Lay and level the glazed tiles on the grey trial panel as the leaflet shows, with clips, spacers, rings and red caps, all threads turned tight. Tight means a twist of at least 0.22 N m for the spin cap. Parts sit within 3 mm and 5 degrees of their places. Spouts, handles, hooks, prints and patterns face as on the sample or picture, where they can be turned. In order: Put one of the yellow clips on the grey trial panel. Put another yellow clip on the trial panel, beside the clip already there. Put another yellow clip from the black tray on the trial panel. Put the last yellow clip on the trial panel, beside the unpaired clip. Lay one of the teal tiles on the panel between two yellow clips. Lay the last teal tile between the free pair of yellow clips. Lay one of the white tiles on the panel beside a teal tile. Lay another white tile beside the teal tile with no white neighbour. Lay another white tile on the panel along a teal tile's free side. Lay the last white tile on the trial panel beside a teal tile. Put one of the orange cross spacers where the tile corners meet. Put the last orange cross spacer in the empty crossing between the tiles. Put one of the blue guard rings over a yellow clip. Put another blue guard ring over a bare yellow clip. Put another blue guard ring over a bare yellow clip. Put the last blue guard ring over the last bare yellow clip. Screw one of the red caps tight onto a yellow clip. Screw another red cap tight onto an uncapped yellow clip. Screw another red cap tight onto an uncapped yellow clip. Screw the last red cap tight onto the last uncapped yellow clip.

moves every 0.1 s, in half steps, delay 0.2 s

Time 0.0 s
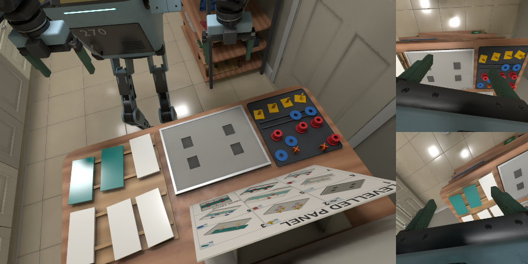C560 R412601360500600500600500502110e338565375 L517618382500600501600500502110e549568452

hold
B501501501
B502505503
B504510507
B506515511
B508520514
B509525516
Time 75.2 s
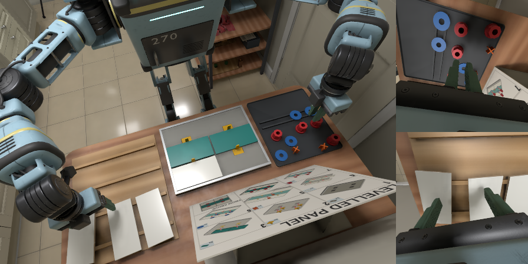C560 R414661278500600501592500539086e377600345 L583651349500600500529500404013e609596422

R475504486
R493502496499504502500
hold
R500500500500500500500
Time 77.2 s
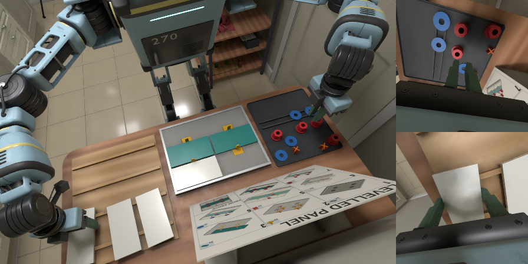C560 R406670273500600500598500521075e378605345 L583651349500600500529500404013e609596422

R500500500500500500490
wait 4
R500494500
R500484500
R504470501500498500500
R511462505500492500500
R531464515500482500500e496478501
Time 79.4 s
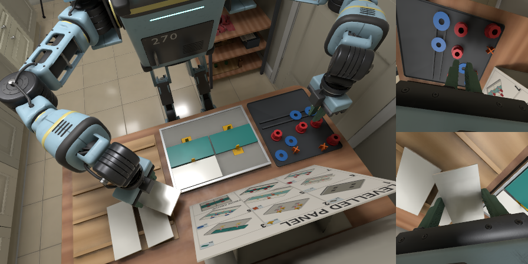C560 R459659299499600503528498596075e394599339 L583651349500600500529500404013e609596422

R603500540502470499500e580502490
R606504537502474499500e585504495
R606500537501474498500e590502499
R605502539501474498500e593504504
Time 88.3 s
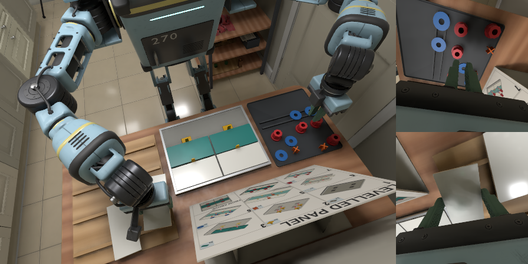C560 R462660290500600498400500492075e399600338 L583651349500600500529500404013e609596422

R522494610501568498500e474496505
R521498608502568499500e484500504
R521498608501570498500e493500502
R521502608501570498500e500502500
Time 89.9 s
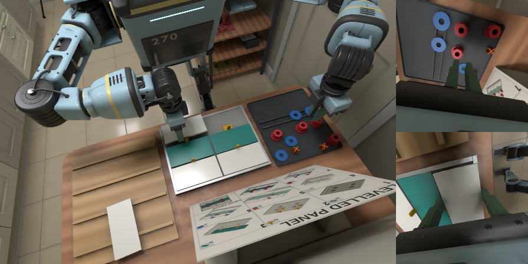C560 R473666351499600495470505595075e398605339 L583651349500600500529500404013e609596422

R501502498
R501504496
R502506494498500499500
R502508492
R502510494498500499500
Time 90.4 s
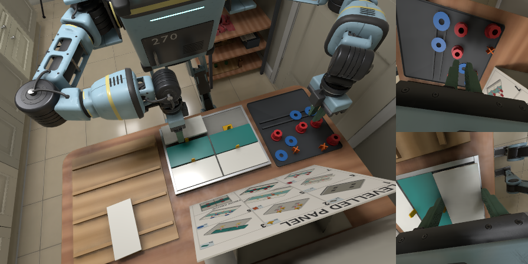C560 R473667350499600494470505595075e398605339 L583651349500600500529500404013e609596422

R501510498
R502508501
hold
R498502501
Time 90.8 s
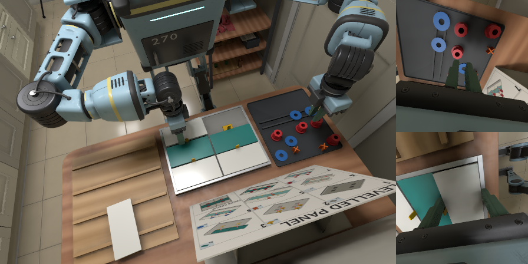C560 R474669349499600493470506595075e398606339 L583651349500600500529500404013e609596422

R494500500
hold
R498500501
hold
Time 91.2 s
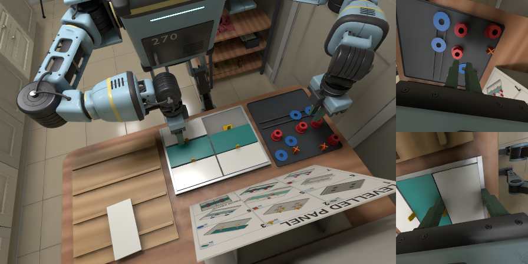C560 R473669350499600494470506595075e398606339 L583651349500600500529500404013e609596422

hold
R500502500500500500510
R500502500500500500507
hold
hold
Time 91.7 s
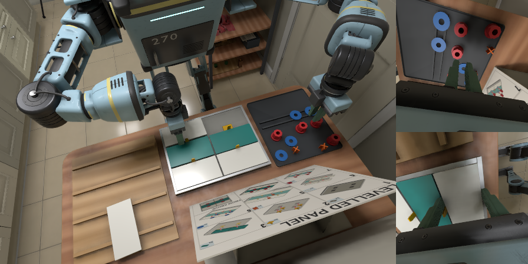C560 R473669349499600493471506595083e398607339 L583651349500600500529500404013e609596422

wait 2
R500492500
R500482500
R499466498498502499500
R493456490501508498504
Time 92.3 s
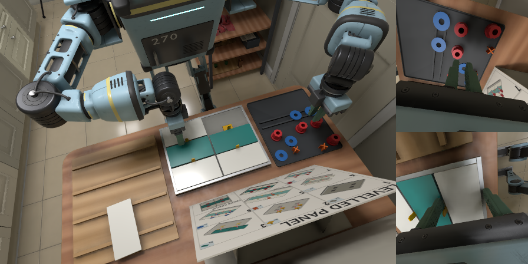C560 R473667350499600493470506595082e398606339 L583651349500600500529500404013e609596422

R480460467501520498500e474472505
R469472443502532499500
R458484423503546497500
R451492411503554497500
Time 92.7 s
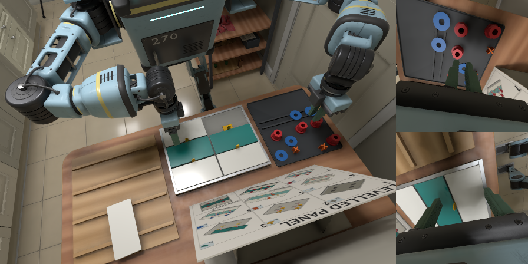C560 R469659343500600494484506599086e392601340 L583651349500600500529500404013e609596422

R448496406501556496500
R448496406503558497500
R447498403503558497500
R447500403502558499500e481496507
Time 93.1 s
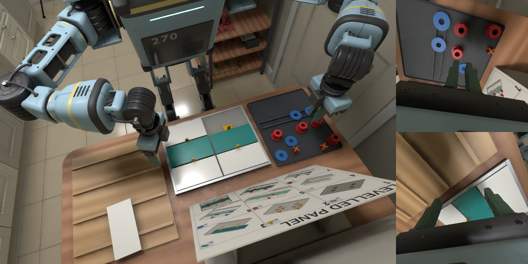C560 R459658324500600496525504597086e383601343 L583651349500600500529500404013e609596422

R446506405501556498500e491496504
R448508406501556498500e498500501
R448512406502556499500
R448514406502556499500
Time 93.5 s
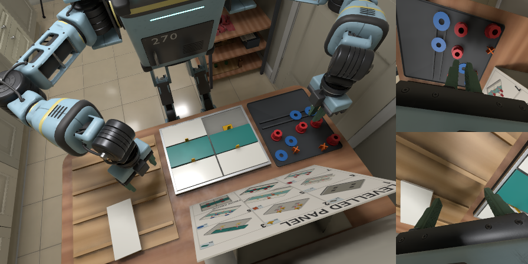C560 R448659306500600498559502581086e380601344 L583651349500600500529500404013e609596422

R451512409502554499500
R453510416500550500500
R468508439500538500500
R480506461500524500500
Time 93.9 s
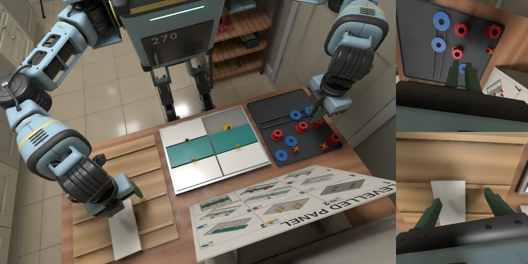C560 R436662284500600500589500546086e385603342 L583651349500600500529500404013e609596422

R490502483500510500500
R497500495
hold
hold
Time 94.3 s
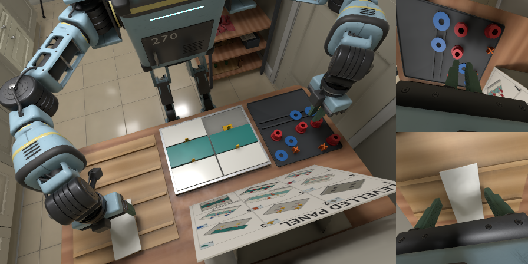C560 R433662279501600501593499536086e388603341 L583651349500600500529500404013e609596422

R504506499
R504514499
R504528499499500502500
R502534499
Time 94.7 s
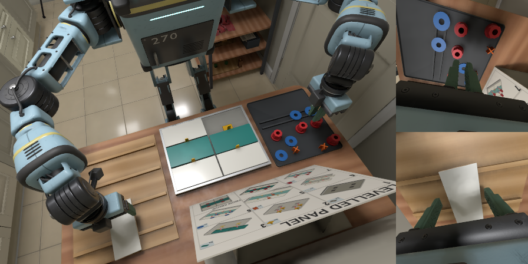C560 R434664279501600500593499536086e389604341 L583651349500600500529500404013e609596422

R502528501
R500516500
R500508500
hold
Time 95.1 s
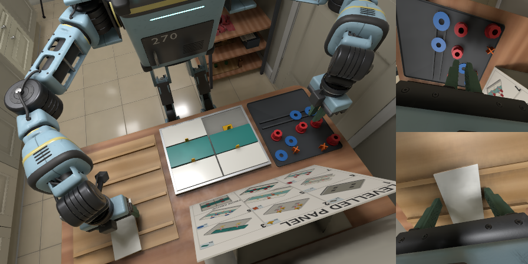C560 R435669278500600500593500536086e390607341 L583651349500600500529500404013e609596422

hold
R500500500500500500460
R500500500500500500460
R500500500500500500460
R500500500500500500490
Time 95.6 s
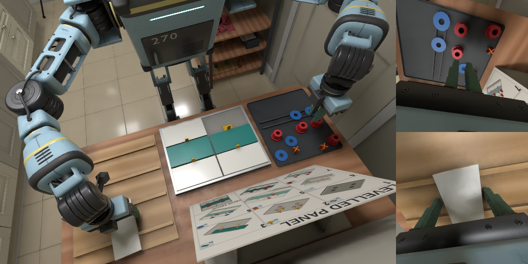C560 R435670278500600500593500536076e390607341 L583651349500600500529500404013e609596422

R500500500500500500490
R500500500500500500490
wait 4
R500494500
R499486502e494486500
R503472503
R508462509498496499500
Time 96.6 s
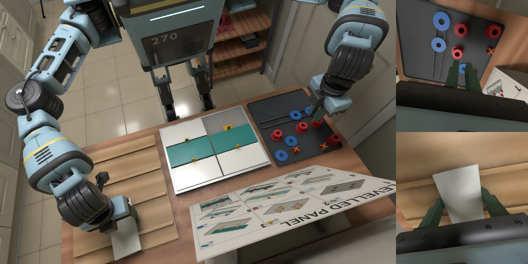C560 R435669279500600500593500536075e389606341 L583651349500600500528500404013e609596422

R522462523498488499500
R538470542500478500500
R555482562500468500500
R568490574498462499500
